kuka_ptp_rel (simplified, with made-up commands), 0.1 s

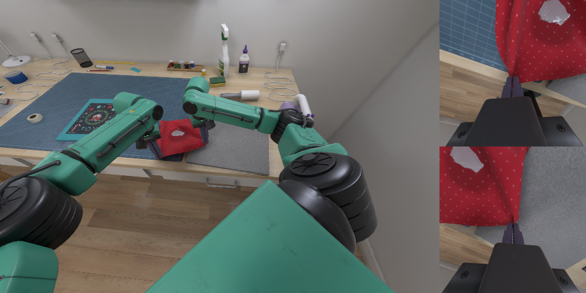R joints 43 52 -46 107 69 -103 60, 455 -254 906, -6 1 -100, -30 -95 1, 2. L joints 85 -9 -97 51 92 -84 42, 515 -70 905, -5 2 -100, -32 -95 0, 2. Torso joints 782. Camera 111 -49 1405, 45 -38 -81, -64 -77 0

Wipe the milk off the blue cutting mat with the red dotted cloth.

R: PTP_REL {A1 -0.37, A2 0.67, A3 0.40, A4 1.21, A5 0.47, A6 -0.19, A7 0.57}
R: GRIP(3.9)
L: PTP_REL {A1 0.28, A2 0.15, A3 0.15, A4 0.77, A5 0.33, A6 -1.06, A7 0.14}
L: GRIP(3.9)
